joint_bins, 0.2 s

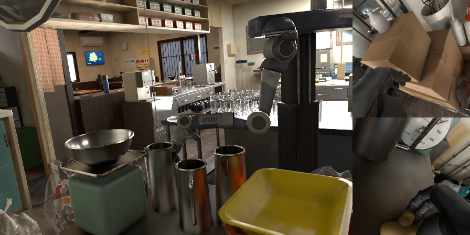R joints 92 24 23 66 20 -64 -54, 26 -689 17, 0 0 -100, 41 -91 0, 41, tips 15 10 124, 21 74 125, 4 59 127, -13 83 121, -28 62 109. L joints -7 96 -60 79 49 -113 68, 487 -83 465, 0 0 -100, -100 0 0, 96, tips 15 12 123, 21 -106 124, 4 -106 125, -13 -107 122, -28 -104 102. Torso joints 679. Camera 1106 -821 482, -97 16 -19, 18 98 -9

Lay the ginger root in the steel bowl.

127 128 128 135 126 121 132 68 127 129 128 128 126 128 128 125 127 128 128 128 128 126 128 128 128 128 128 128 128 128 255 128 128 128 128 128 128 128 128 128 128 128 128 128 128 128 128
